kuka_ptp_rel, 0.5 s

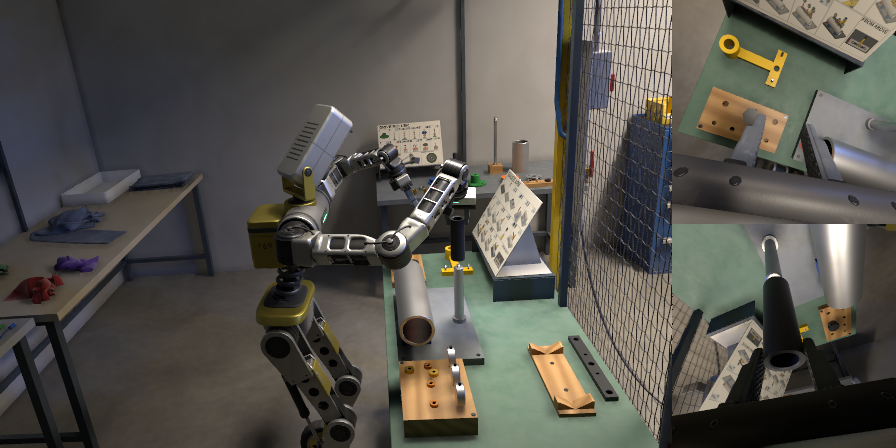R joints 88 15 -51 69 -91 101 151, 526 -19 1158, 5 47 -88, -99 11 0, 43. L joints 112 84 -88 125 -91 90 -124, 393 340 1100, 41 0 -91, 22 -97 10, 42. Torso joints 425. Base. Camera 416 -1629 1775, -15 92 -35, 99 13 -10

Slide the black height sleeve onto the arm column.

R: PTP_REL {A1 -1.35, A2 0.37, A3 -0.61, A4 1.28, A5 -0.64, A6 -0.91, A7 -0.49}
R: GRIP(29.9)
